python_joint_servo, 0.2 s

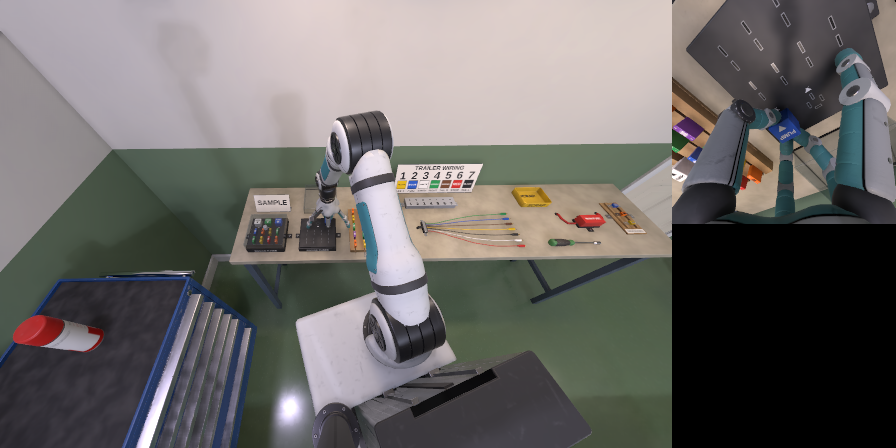R joints 1 46 101 0 33 17, 595 -5 903, 0 0 -100, 95 -31 0, 23, tips 0 -19 144, 89 -29 145, 8 18 145, -8 17 145, -89 -29 145. Torso joints 787. Base. Camera 7 163 1723, 55 -19 -81, -33 -94 0
arm.servo_j([0.012, 0.804, 1.757, 0.008, 0.580, 0.293])
arm.gripper.move(0.023)
arm.move_thumb(0.000, -0.019, 0.144)
arm.move_index(0.089, -0.029, 0.145)
arm.move_middle(0.008, 0.018, 0.145)
arm.move_ring(-0.008, 0.017, 0.145)
arm.move_little(-0.089, -0.029, 0.145)
torso.move(0.787)
base.move(0.000, 0.000, 0.000)

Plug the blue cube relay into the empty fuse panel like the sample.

arm.servo_j([0.011, 0.812, 1.759, 0.006, 0.571, 0.296])
arm.gripper.move(0.008)
arm.move_thumb(0.000, -0.001, 0.134)
arm.move_index(0.089, -0.029, 0.146)
arm.move_middle(0.000, 0.004, 0.137)
arm.move_ring(0.000, 0.003, 0.137)
arm.move_little(-0.089, -0.029, 0.146)
torso.move(0.786)
